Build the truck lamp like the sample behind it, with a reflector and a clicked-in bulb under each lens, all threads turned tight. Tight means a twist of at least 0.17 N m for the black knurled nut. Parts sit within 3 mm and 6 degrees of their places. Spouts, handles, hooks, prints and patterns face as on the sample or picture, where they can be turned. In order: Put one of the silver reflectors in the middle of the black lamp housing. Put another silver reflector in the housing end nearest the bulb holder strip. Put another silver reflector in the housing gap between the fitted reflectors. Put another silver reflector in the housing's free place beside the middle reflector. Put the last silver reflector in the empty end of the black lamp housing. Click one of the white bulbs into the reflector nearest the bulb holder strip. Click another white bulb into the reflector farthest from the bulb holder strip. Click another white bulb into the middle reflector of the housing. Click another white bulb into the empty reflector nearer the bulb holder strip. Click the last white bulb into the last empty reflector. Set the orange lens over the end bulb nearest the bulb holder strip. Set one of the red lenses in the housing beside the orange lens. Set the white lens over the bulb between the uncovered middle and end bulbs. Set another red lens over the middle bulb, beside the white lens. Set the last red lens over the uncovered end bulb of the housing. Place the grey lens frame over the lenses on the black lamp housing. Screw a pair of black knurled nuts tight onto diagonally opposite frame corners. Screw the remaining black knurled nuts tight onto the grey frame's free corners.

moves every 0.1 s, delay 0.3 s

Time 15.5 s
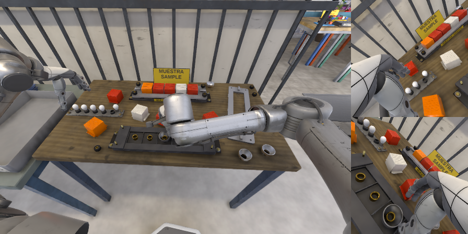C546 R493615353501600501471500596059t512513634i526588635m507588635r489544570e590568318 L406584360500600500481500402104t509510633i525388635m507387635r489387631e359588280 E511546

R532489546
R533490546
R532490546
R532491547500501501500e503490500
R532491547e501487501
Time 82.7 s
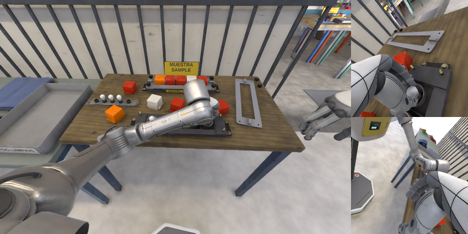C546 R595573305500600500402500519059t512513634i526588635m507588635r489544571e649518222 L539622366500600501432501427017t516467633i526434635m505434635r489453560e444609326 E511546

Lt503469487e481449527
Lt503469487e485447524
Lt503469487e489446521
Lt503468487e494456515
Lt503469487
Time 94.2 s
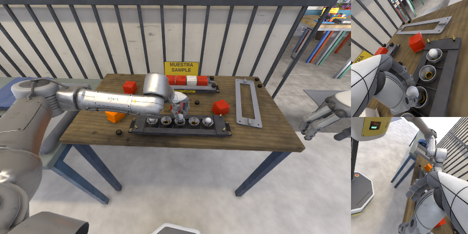C546 R595573306500600500402500519059t512513634i526588635m507588635r489544571e649518222 L505618368501600500432501427017t516467634i525433635m507434635r489453561e399567335 E511546

L499506499t504468487
L499505499t504468487
L499503499t503468487
L499500499t503468487
Lt503468487
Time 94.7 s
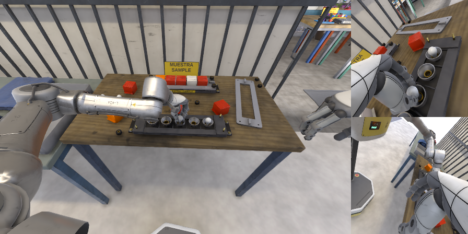C546 R595573306500600500402500519059t512513634i526588635m507588635r489544571e649518222 L505621368502600500432501427017t516467634i525433635m507434635r489453561e398570334 E511546

Lt503468487
Lt503468487
Lt503468487
L499503499t503468487
L499506499t503468487
L499508499t503468487
L499509499t503468487
L498512499t503468487
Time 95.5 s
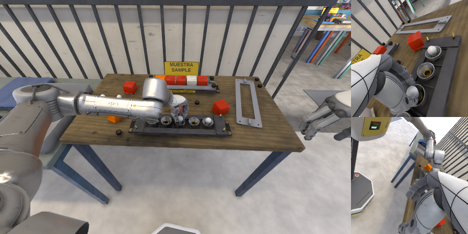C546 R595573306500600500402500519059t512513634i526588635m507588635r489544571e649518222 L505622368502600500432502427017t516467634i525433635m507434635r489453561e398571334 E511546

L498514499499500500500t503467487
L499515499t504466486i498517494m499514494
L499514499t504466486
L499510499t504466486i497517494
L499506499t504466486
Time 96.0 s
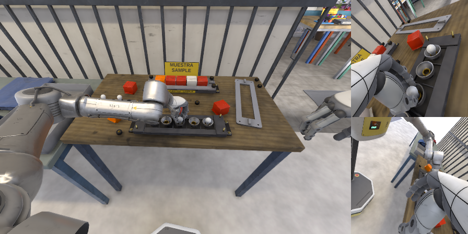C546 R595573306500600500402500519059t512513634i526588635m507588635r489544571e649519224 L506623369503600501432503427017t516468634i525434635m506435634r489453561e399572335 E511546

L499502499t504466486
L499499499t504466486
L499499499t504467486
L499499499t504466486
Lt504466486
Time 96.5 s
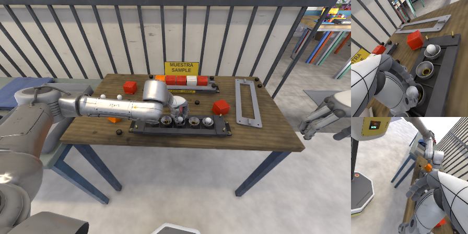C546 R595573306500600500402500519059t512513634i526588635m507588635r489544571e649519223 L505623368503600500432502427017t516467634i526434635m506435634r489453561e398571334 E511546

Lt504467486
Lt503474491i498513495m500510495
L499500499t501491498i499505499m500504499
Lt500501500i500499500m500499500
hold
Li500499500
Lt500501500i500499500m500499500
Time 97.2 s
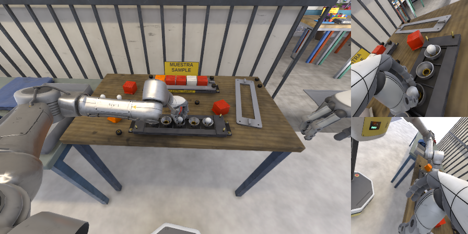C546 R595573306500600500402500519059t512513634i526588635m507588635r489544571e649518223 L505622368503600500432502427019t515469634i526433636m506434635r489453561e398571334 E511546

L499499499t500503500i500497500m500497500
Lt499507500i500492500m500492500r500501503
L499497500t498511500i499487500m501487500r500501506
L499491500t498513500i500488500m501488501r500501506
L497484500t499506500i500494500r500501506
L487481504t500501500r500502505
L474481510e480478493
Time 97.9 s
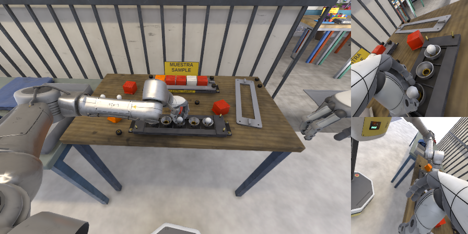C546 R595573306500600500402500519059t512513634i526588635m507588635r489544571e649518222 L505622368503600499432501427039t514477634i525422635m506422635r489455565e398570334 E511546

L461486516r500501502e470476486
L453491519
L449496521
L448498521500500501500
L449499521
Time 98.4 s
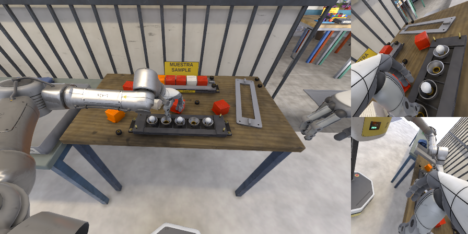C546 R595573306499600500402499519059t512513634i526588635m507588635r489544571e649518222 L494614373503600500432502427047t513481634i526418635m507418636r489457571e387560329 E511546

L449499521
L449499521
L449499521
Re500500503 L449499521e487484486
L449499521e489485487
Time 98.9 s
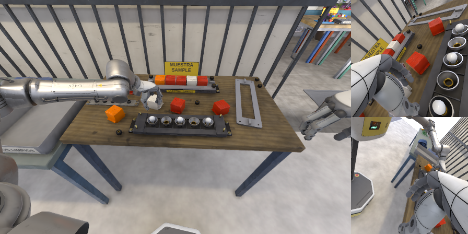C546 R595573306499600500402500519059t512513634i526588635m507588635r489544571e649518222 L468613385502600500431501427046t513481634i526418635m507418636r489457571e373552318 E511546

L449499521e493488491
L450499521500500501500
L450499521
L450499521
L449498521501499501500
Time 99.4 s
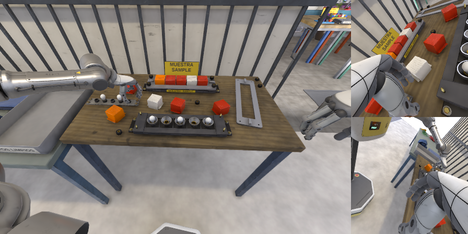C546 R595573306500600500402500519059t512513634i526588635m507588635r489544571e649518223 L441613396502600499431501427046t513481634i526418635m507418636r489457571e368545311 E511546

L449499521
L450500520
L453501520500500501500
L458504518
L464507515e509509512
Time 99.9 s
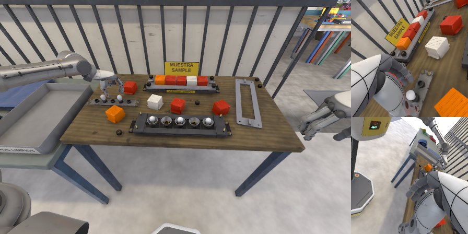C546 R595573306500600500402500519059t512513634i526588635m507588635r489544571e650518223 L415614408501600500432501427046t513481634i526418635m507418636r489457571e367546310 E511546

L474509510
L484509506501500502500
L494507501
L499502499
L500499499500500500500
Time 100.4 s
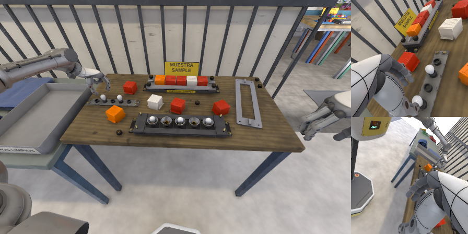C546 R595573306500600500402500519059t512513634i526588635m507588635r489544571e650518222 L397617416501600499432500427046t513481634i526418635m507418636r489457571e370550314 E511546

L500498499
hold
hold
hold
L501498499
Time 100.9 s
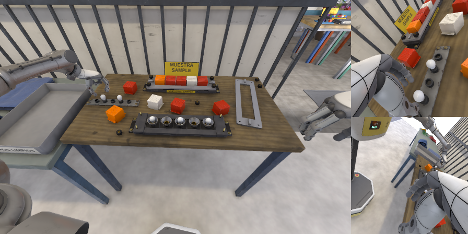C546 R595573306500600500402500519059t512513634i526588635m507588635r489544571e650518222 L396619416500600500432500427046t513481634i526418635m507418636r489457571e370551314 E511546

L502498498
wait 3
L500504499t500497500i500504500m500504500
L500510499t501496500i500505500m500505500
L500516499t501496500i500505500m500505500
L500517499t501496500i500505500m500505500
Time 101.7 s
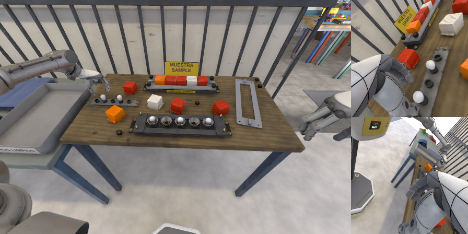C546 R595573306500600500402500519059t512513634i526588635m507588635r489544571e650518222 L397618416500600500432500427046t513481634i526418635m507418636r489457571e370551314 E511546

L501512499i500505500m500505500
Lt500497501i500505500m500505500
Lt500497501i500505500m500505500
Lt501496500i500505500m500505500
Lt501494500i500505500m500506500
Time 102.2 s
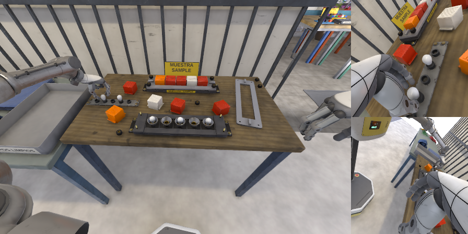C546 R595573306500600500402500519059t512513634i526588635m507588635r489544571e650518222 L397626416500600500432500427032t514475634i526427635m506426636r489457571e371554315 E511546

Lt501494500i500505500m500506500
Lt500499500i500506500m500506500
Lt501492498i499504499m500503498
Lt502478493i498509496m500508495r500500497
Lt504465486i497513494m499513492
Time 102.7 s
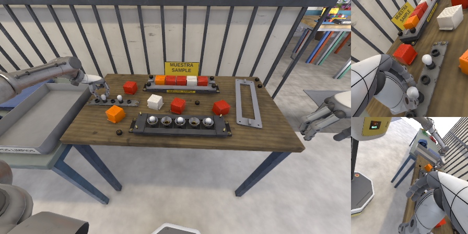C546 R595573306500600500402500519059t512513634i526588635m507588635r489544571e650518222 L397625416500600500432500427021t515471635i526433636m506434636r489457571e371554315 E511546

Lt504464485i497516493m499515492r500500497
L500497499t504465486i497518494m499516493r500500497
L500491499t503467486i497519493r500500497
L501482499t503467486r500500497
L503470497t503467486r500499497
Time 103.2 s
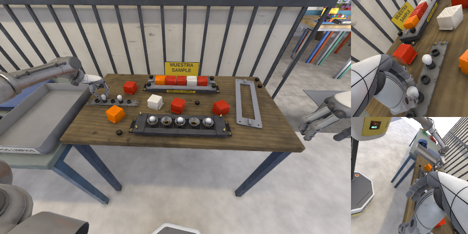C546 R595573306500600500402500519059t512513634i526588635m507588635r489544571e650518222 L397625416500600500432500427017t516468634i525433635m506435635r489457568e371554315 E511546

Re500501502 L508461495t503467486r500499497e496480496
L521462488t503467486r500499497e494477492
L537470480t503467486e493479491
L547483475t503467486r500499498
L551493474t502467486
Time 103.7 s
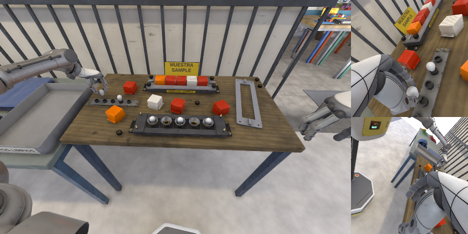C546 R595573305500600500402500519059t512513634i526588635m507588635r489544571e650518222 L399612415500600500432500427017t516467634i525433636m505435635r489456563e369546312 E511546

L553499473t502467486r500498499
L553500472t502467486
L553500472t502467486
L553499472t502467486
L553499473t502467486e507504510
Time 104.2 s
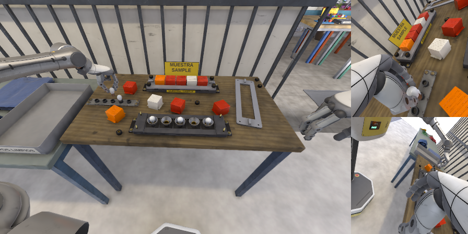C546 R595573306500600500402500519059t512513634i526588635m507588635r489544571e649518223 L423607403499600500432500427017t516467634i525433636m505435635r489454560e366541308 E511546

L552499473t502467486e509504512
L553499473t501467486
L552500472t501467486
L552499473t501467486
L552500473t501467486
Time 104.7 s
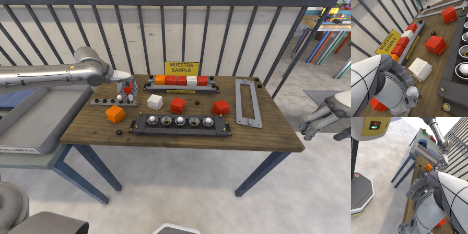C546 R595573306500600500402500519059t512513634i526588635m507588635r489544571e649518223 L450606389499600500432500427017t516467634i525433636m505435635r489453560e369542313 E511546

L552500473t501467486
L550503474t501467486
L542512478t500467486
L532521482t500467486
L518523489t500467486
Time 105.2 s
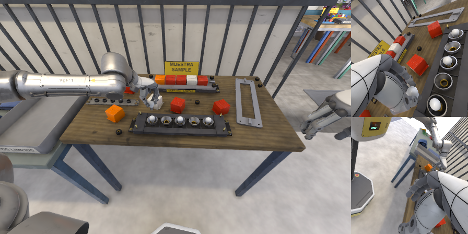C546 R595572306500600500402500519059t512513634i526588635m507588635r489544571e649518223 L477606375500600500432500427017t516467634i525433636m505435635r489453560e379551324 E511546

L507520494t500467486
L501511498t500467486
L499504499t500467486
Lt500467486
Lt499467486
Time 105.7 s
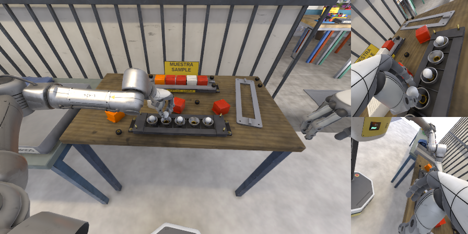C546 R595572306500600500402500519059t512513634i526588635m507588635r489544571e649518222 L489616369500600500432500427017t516467634i525433636m505435635r489453560e385561328 E511546

Lt499467486
Lt499468486
Lt499468486
L498500500t499468487e499495500
Lt499468487e499496500
Lt499468487
Lt498467487
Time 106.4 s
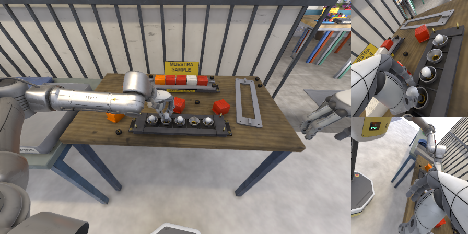C546 R595573306500600500402500519059t512513634i526588635m507588635r489544571e649518222 L489617369500600500432500427017t516468634i525433636m505435635r489453560e385560328 E511546

Lt498467487
L499500499500500499500t498468487
L499501498500500498500t498467487
L498503498500500497500t498467487i498519492
L498504499500500497500t498467487m501515493
L498506499t498467487
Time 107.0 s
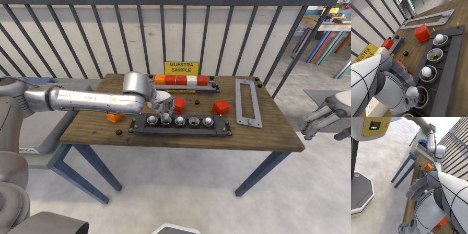C546 R595573306500600500402500519059t512513634i526588635m507588635r489544571e649518222 L489617369501600500432500427017t516468634i525433636m505435635r489453560e385561327 E511546

L499508499t498467487i497518493
L500507499t498466486m499514493
Lt498466486i496517493
Lt498466486
Lt498467486
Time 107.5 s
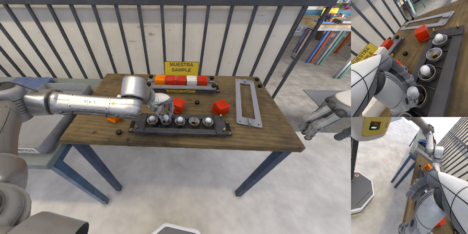C546 R595573306500600500402500519059t512513634i526588635m507588635r489544571e649518223 L489620369504600500432502427017t515468634i527435635m508435635r489453560e384563326 E511546

Lt498467486
Lt498466486
Lt498467486
Lt498467487
Lt498467487
Lt498467486
Lt498467486
Lt498467486
Lt498467486m498515493
L500503498t498467487
L500506498t498467487
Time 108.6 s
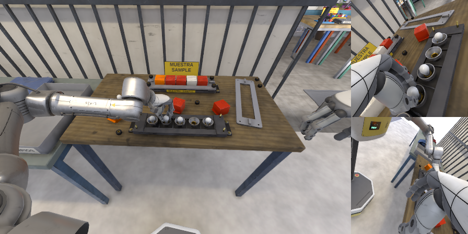C546 R595573306500600500402500519059t512513634i526588635m507588635r489544571e649518222 L489621369504600500432502427017t515468634i526434635m508435635r489453560e384564326 E511546

L499508499t498467487
L499509499t498467487
L499512499499500500500t498467487
L499514499t498467486
L499514499t504465486m500515493
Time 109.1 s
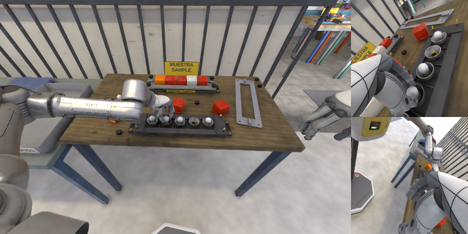C546 R595573306500600500402500519059t512513634i526588635m507588635r489544571e649518223 L489623369504600500432503427017t515468634i525434635m506435635r489453560e384565326 E511546

L499513498t504465486i497517494
L499509498t504465486
L499506498t504465486
L500501498t504465486
L500498498t504465486
L500498498t504466486
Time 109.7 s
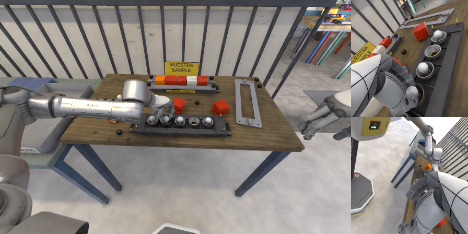C546 R595573306500600500402500519059t512513634i526588635m507588635r489544571e649518224 L489623370504600500432503427017t515468634i525434635m507435634r489453560e384565327 E511546

Lt504466486m499516492
Lt504466486
Lt504466486
Lt503474491i498513495m499512494
Lt501491498i499505499m500504499
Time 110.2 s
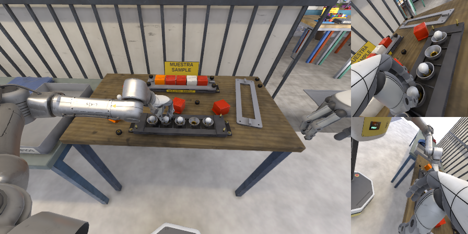C546 R595573306500600500402500519059t512513634i526588635m507588635r489544571e649518222 L489622369504600499432502427017t516468634i525434635m507435635r489453560e384565326 E511546

L500500498t500501500i500499500m500499500
hold
Li500499500
L500499498t500501500i500499500m500499500
Lt500503500i500497500m500497500
L500498499t499507500i499492500m500491500r500501503
L500497499t498511500i499488499m501487499r500503506
L499491499t498513500i500487499m500486500r500503507
L497485500t499506500i501493500m500493500r500502507
